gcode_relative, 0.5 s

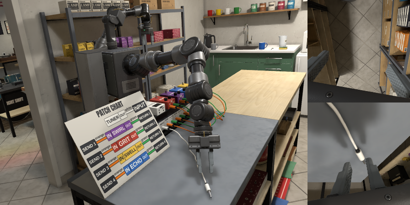R -108 -884 59, -36 -39 -85, 74 -67 -1, 28. L 527 284 405, 0 0 -100, 0 100 0, 110. Base. Camera -679 -1401 576, 55 77 -31, 79 -60 -9

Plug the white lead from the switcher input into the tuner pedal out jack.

T1 G91 G1 X-1.7 Y-4.0 Z-4.9 A0.2 B-0.1 C4.0 S28.0
